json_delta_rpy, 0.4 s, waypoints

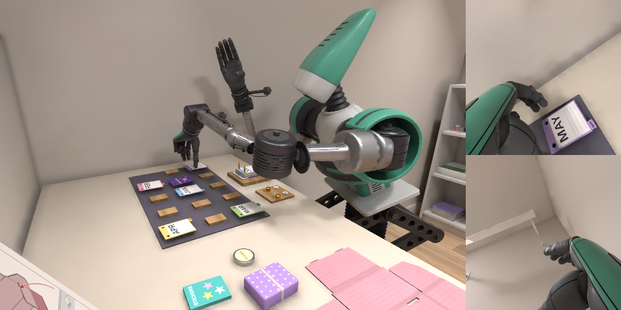R 451 -113 394, 27 88 39, 20 -45 87, 96, tips 15 -12 123, 21 106 124, 4 106 125, -13 107 122, -28 104 102. L 606 -138 39, 1 -2 -100, -40 92 -2, 71, tips 15 -4 125, 24 -90 126, 6 -90 125, -10 -40 66, -21 -39 59. Base. Camera 578 820 362, -13 -94 -31, -99 13 -1

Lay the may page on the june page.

{"right": {"position": {"x": -0.1, "y": 0.0, "z": 0.0}, "thumb": {"thumb_x": -0.1, "thumb_y": 0.1, "thumb_z": 0.0}, "index": {"index_x": 0.0, "index_y": -0.1, "index_z": 0.0}, "middle": {"middle_x": 0.0, "middle_y": -0.1, "middle_z": 0.0}, "ring": {"ring_x": 0.0, "ring_y": -0.1, "ring_z": 0.0}, "little": {"little_x": 0.0, "little_y": -0.1, "little_z": 0.0}}, "left": {"position": {"x": 0.5, "y": -0.2, "z": -16.9}, "grip": 0.66, "thumb": {"thumb_x": 0.0, "thumb_y": -4.0, "thumb_z": 0.0}, "index": {"index_x": 0.0, "index_y": 3.0, "index_z": 0.0}, "middle": {"middle_x": 0.0, "middle_y": 4.0, "middle_z": 0.0}, "ring": {"ring_x": -0.1, "ring_y": 0.1, "ring_z": 0.0}, "little": {"little_x": 0.3, "little_y": 0.0, "little_z": 0.0}}}
